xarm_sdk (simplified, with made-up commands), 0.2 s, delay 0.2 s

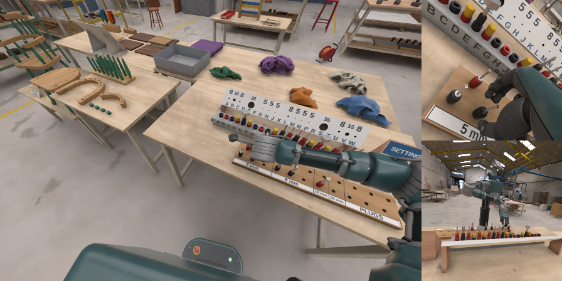R 504 -96 67, 1 0 -100, 97 -23 1, 35, tips 15 21 125, 24 72 126, 6 72 125, -10 40 66, -21 39 60. Base. Camera 127 13 615, 59 13 -79, 22 -98 0
arm.set_servo_cartesian([504.0, -96.0, 67.1, 179.5, 0.0, 76.9])
arm.set_gripper_position(311)
arm.move_thumb(15.1, 21.5, 124.7)
arm.move_index(23.8, 71.5, 125.6)
arm.move_middle(5.8, 71.7, 125.5)
arm.move_ring(-9.7, 40.3, 66.1)
arm.move_little(-21.4, 39.0, 59.5)
base.move(0.0, 0.0, 0.0)

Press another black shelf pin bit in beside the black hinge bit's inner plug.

arm.set_servo_cartesian([503.6, -96.3, 38.8, 179.4, -0.1, 76.9])
arm.set_gripper_position(170)
arm.move_thumb(15.1, 29.6, 124.7)
arm.move_index(23.7, 61.9, 125.6)
arm.move_middle(5.8, 63.3, 125.5)
arm.move_ring(-9.7, 40.4, 65.9)
arm.move_little(-21.2, 39.1, 59.7)
